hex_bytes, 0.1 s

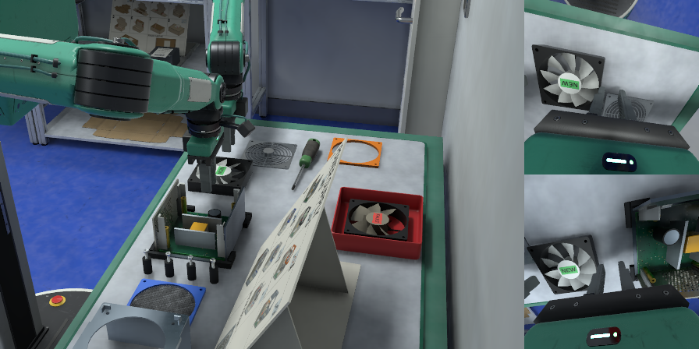R -115 736 1193, 1 100 1, -20 1 -98, 26. L -81 734 1364, 0 100 0, 20 0 98, 25. Base. Camera 795, 0 52 86, 100 0 0

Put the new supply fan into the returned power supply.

8097F8859800800800C497E181685A80180381DC4F800800800
